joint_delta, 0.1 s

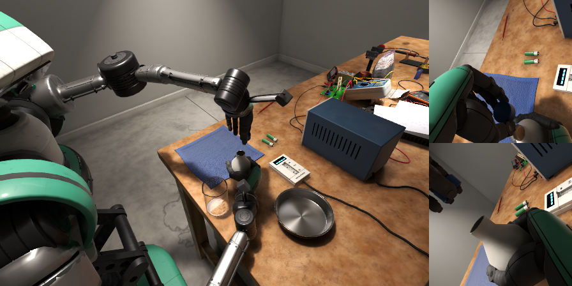R joints 12 45 -23 105 127 -23 3, 511 -101 75, 6 100 -6, 100 -6 0, 12, tips 15 23 122, 20 56 124, 5 45 119, -12 52 120, -28 67 109. L joints 107 -16 -90 56 65 -108 110, 528 -127 186, 1 0 -100, -71 -70 -1, 23, tips 16 -24 124, 21 -64 126, 4 -61 125, -12 -55 122, -27 -58 109. Torso joints 242. Camera 197 -520 594, 39 66 -64, 82 -56 -9

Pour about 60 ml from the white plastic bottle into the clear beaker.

R500500499498501499501488t502534490i499484494m500496498r501496499l501497499 L504498497416483536423485t501485497i499512497m500506498r500500500l500500500
